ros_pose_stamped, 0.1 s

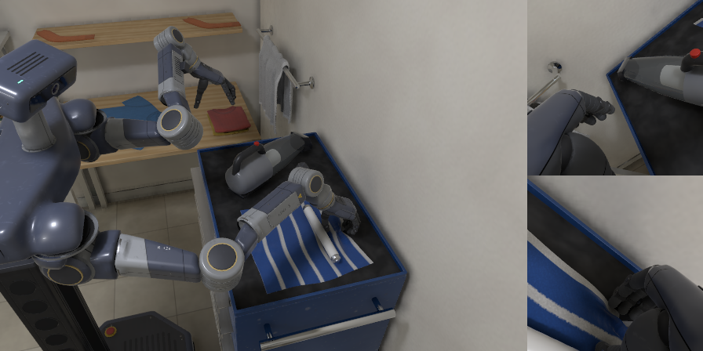R 730 -101 975, 0 0 -100, 100 0 0, 41, tips 14 19 124, 21 76 126, 4 75 125, -13 76 122, -28 78 110. L 461 333 1178, 0 0 -100, -100 1 0, 96, tips 15 12 123, 21 -106 124, 4 -106 125, -13 -107 122, -28 -104 102. Base. Camera 324 -809 1826, 20 74 -64, 97 -25 0
right_pose: {position: {x: 0.7299, y: -0.1007, z: 0.9748}, orientation: {x: 0.707, y: 0.707, z: -0.001, w: 0.002}}
right_gripper: {position: 0.0411}
right_thumb: {thumb_x: 0.0145, thumb_y: 0.0193, thumb_z: 0.1244}
right_index: {index_x: 0.0209, index_y: 0.0755, index_z: 0.1256}
right_middle: {middle_x: 0.0040, middle_y: 0.0752, middle_z: 0.1253}
right_ring: {ring_x: -0.0129, ring_y: 0.0757, ring_z: 0.1219}
right_little: {little_x: -0.0276, little_y: 0.0776, little_z: 0.1095}
left_pose: {position: {x: 0.4613, y: 0.3332, z: 1.1783}, orientation: {x: 0.704, y: -0.710, z: 0.000, w: 0.002}}
left_gripper: {position: 0.0960}
left_thumb: {thumb_x: 0.0151, thumb_y: 0.0120, thumb_z: 0.1231}
left_index: {index_x: 0.0211, index_y: -0.1057, index_z: 0.1242}
left_middle: {middle_x: 0.0040, middle_y: -0.1062, middle_z: 0.1253}
left_ring: {ring_x: -0.0125, ring_y: -0.1069, ring_z: 0.1215}
left_little: {little_x: -0.0281, little_y: -0.1044, little_z: 0.1022}
base: {forward: 0.0000, left: 0.0000, turn_left: 0.000}

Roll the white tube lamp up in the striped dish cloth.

right_pose: {position: {x: 0.7302, y: -0.1004, z: 0.9711}, orientation: {x: 0.707, y: 0.707, z: -0.001, w: 0.002}}
right_gripper: {position: 0.0416}
right_thumb: {thumb_x: 0.0154, thumb_y: 0.0190, thumb_z: 0.1243}
right_index: {index_x: 0.0208, index_y: 0.0743, index_z: 0.1255}
right_middle: {middle_x: 0.0041, middle_y: 0.0759, middle_z: 0.1253}
right_ring: {ring_x: -0.0129, ring_y: 0.0727, ring_z: 0.1219}
right_little: {little_x: -0.0276, little_y: 0.0756, little_z: 0.1095}
left_pose: {position: {x: 0.4620, y: 0.3329, z: 1.1781}, orientation: {x: 0.704, y: -0.710, z: -0.001, w: 0.001}}
